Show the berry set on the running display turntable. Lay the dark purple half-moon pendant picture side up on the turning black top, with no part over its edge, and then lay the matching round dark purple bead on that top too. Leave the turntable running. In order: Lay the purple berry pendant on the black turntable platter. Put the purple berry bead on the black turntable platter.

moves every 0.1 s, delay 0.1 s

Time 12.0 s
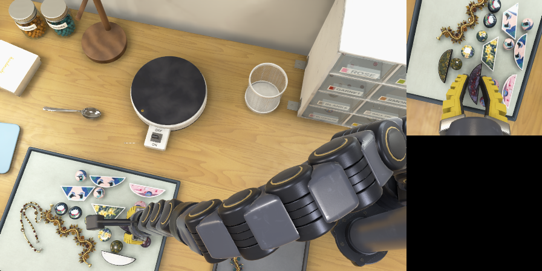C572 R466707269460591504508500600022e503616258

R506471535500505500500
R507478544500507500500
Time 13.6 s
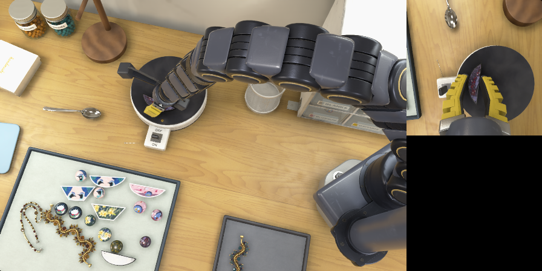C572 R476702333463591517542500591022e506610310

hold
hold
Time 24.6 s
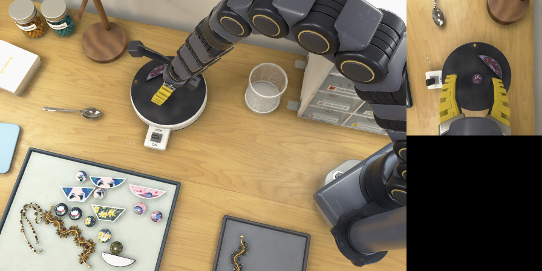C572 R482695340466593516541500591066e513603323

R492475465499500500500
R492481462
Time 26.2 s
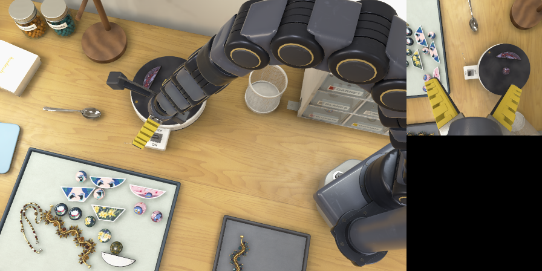C572 R477683319466593515541500591088e514591306

hold
hold
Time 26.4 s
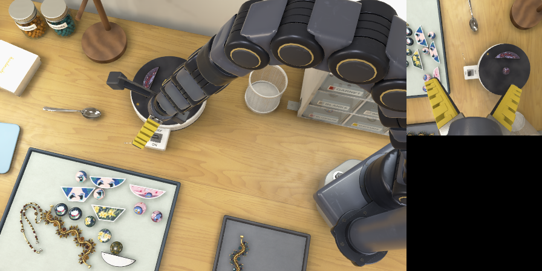C572 R477683319466593516541500591088e514591306

hold
hold
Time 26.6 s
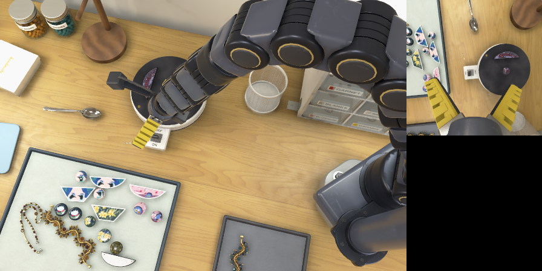C572 R477683319466593516541500591088e514591306

hold
hold
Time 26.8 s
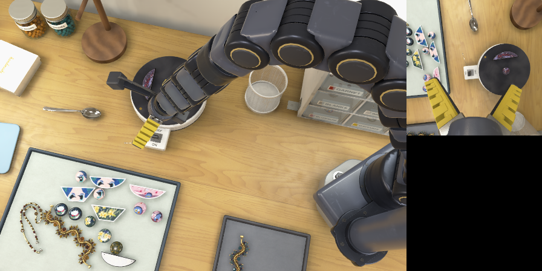C572 R477683319466593516541500591088e514591306

hold
hold
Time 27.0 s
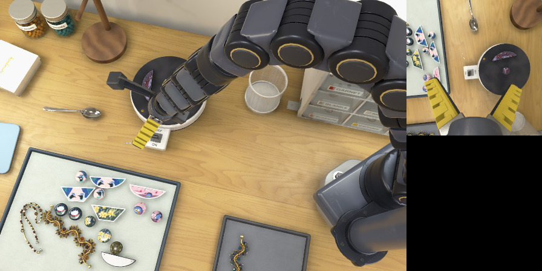C572 R477683319466593516541500591088e514591306

hold
hold
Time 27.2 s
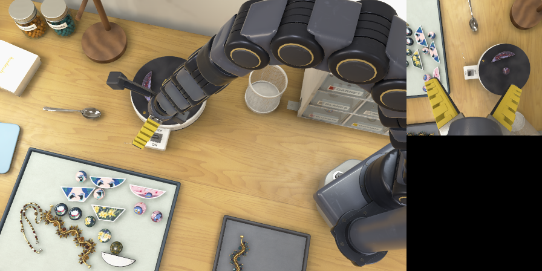C572 R477683319466593516541500591088e514591306

hold
hold
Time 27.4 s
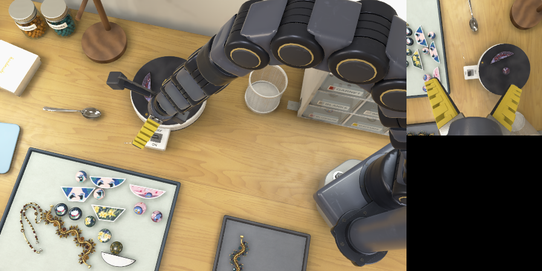C572 R477683319466593516541500591088e514591306

done
